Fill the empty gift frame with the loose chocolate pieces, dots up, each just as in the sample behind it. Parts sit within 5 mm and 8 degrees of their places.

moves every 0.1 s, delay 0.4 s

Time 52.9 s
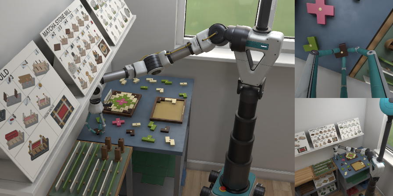C534 R427829657500600500473500404028t500479699i518510699m483510699e508744699

R515474510500493500500
R526481516500486500500
R536487522500481500500e512508547
R544492526500477499500e516508554
R548494528500475499500e517505555
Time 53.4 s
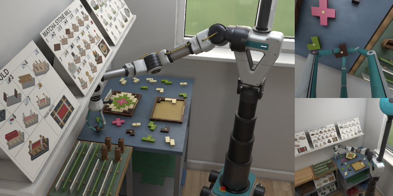C534 R428824657500600500474500404027t500479699i517510698m483510699e507744701

R550496529500473499500e518501555
R550497530500473499500e520498554
R552498531500472499500e522496553
R553498532500471499500e524496552
R556498534500469499500e529497552
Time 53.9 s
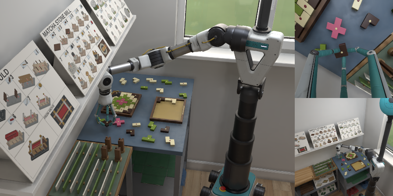C534 R441820665499600500500500400027t500479699i517510698m483510699e512746719

R561498537500466499500e534498553
R568498541500463499500e542499555
R573498545501459499500e549497557
R577498548501457499500
R579498549501456499500
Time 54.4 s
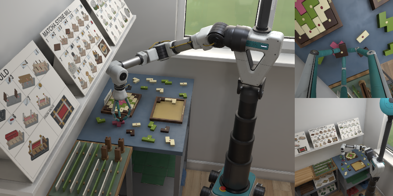C534 R458819675499600500533500406027t500479699i517510698m483510699e521745741

R580498550501455499500e571499552
R581498550500455500500e583509543
R581498549500454500500e595517535
R581498549500455500500e603517527
R578498547501456500500e605514519
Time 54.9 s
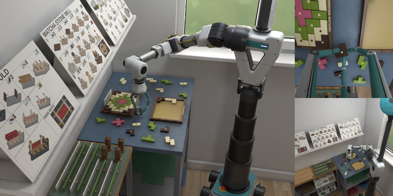C534 R488820693500600500580500439027t500479699i517510698m483510699e541745762

R575498546501457500500e608513508
R571498543501459500500e607509500
R568499541501460500500e606504492
R566499539501462500500e603499484
R562501536501465500500t500504499i499498500m503497499e598496477
